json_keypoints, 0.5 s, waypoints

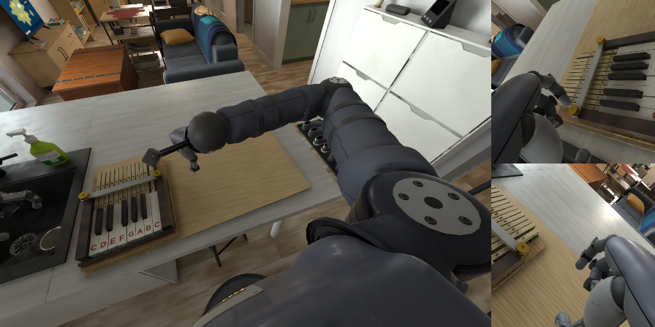R 481 -80 1096, 13 10 -99, 99 8 14, 39, tips 14 9 116, 15 84 116, 7 43 74, -10 40 66, -22 39 59. L 513 292 1097, 6 -12 -99, -51 85 -13, 39, tips 15 -9 115, 15 -84 117, 7 -43 74, -10 -40 66, -21 -39 59. Base. Camera 112 -42 1497, 51 -34 -79, -55 -83 0
{"right": {"points": [465.7, -91.8, 1214.4, 452.1, -82.2, 1092.0, 510.5, -77.5, 1100.1], "thumb": [14.3, 9.4, 115.5], "index": [14.8, 84.1, 116.0], "middle": [6.5, 43.0, 73.7], "ring": [-9.9, 40.3, 66.2], "little": [-21.7, 39.5, 59.1]}, "left": {"points": [505.4, 306.2, 1216.1, 498.0, 317.2, 1093.3, 527.9, 266.9, 1101.2], "thumb": [14.7, -9.5, 115.4], "index": [15.1, -84.1, 116.8], "middle": [6.5, -43.0, 74.1], "ring": [-9.5, -40.3, 65.9], "little": [-21.5, -38.9, 59.4]}, "base": [0.0, 0.0, 0.000]}

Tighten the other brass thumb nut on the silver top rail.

{"right": {"points": [441.3, -120.2, 1238.9, 430.0, -110.4, 1116.2, 486.9, -97.3, 1126.3], "thumb": [15.4, 9.4, 115.5], "index": [14.7, 84.4, 116.0], "middle": [6.5, 43.2, 73.2], "ring": [-10.0, 40.1, 65.5], "little": [-21.5, 39.5, 59.1]}, "left": {"points": [476.5, 330.0, 1241.2, 470.9, 335.8, 1117.9, 499.5, 285.3, 1128.3], "thumb": [14.5, -9.8, 115.4], "index": [15.0, -84.2, 116.9], "middle": [6.5, -43.0, 74.2], "ring": [-9.6, -40.3, 65.4], "little": [-21.3, -38.8, 59.4]}}
